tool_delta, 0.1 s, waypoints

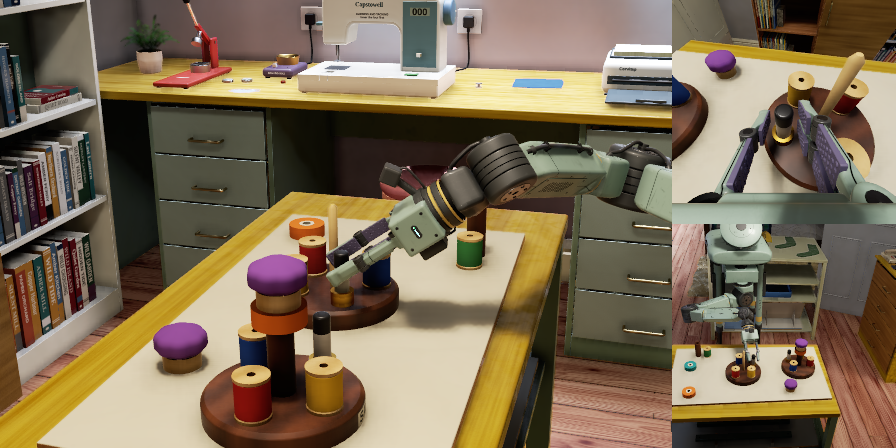R 1 448 1105, -81 57 12, 15 0 99, 35. Base. Camera 537, -1 33 94, 100 2 0

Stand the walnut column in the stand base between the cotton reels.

R498501489500499500500 B501500500
